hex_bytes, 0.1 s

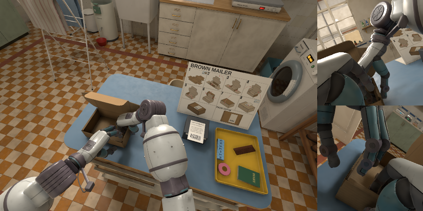R -125 693 359, -3 100 1, -96 -3 28, 13, tips 22 43 151, 30 76 153, 6 77 153. L -167 638 278, 35 84 40, -24 50 -83, 40, tips 21 -28 153, 30 -88 154, 6 -88 154. Base. Camera 730, 4 79 61, 100 -5 0

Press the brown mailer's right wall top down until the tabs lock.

800800800800800800FFF8008008008037F380180080080080E80284B8047F87F4AA5800800800800800800800800800800800800
